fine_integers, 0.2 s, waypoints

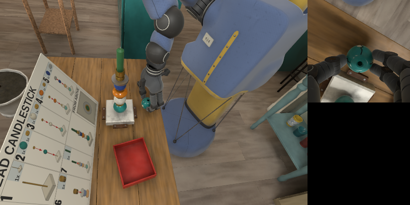R 543 40 50, 0 0 -100, 0 100 0, 45, tips 0 -34 176, 15 34 178, -15 33 178. Camera 862 399 663, -44 -44 -79, -82 54 16
54286,4037,5019,55,-31405,-72,4487,0,-3376,17635,1517,3430,17803,-1517,3292,17796

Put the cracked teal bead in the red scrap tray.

55833,5750,7289,43,-31451,-54,3042,0,-2278,17358,1517,2575,17625,-1517,2262,17531
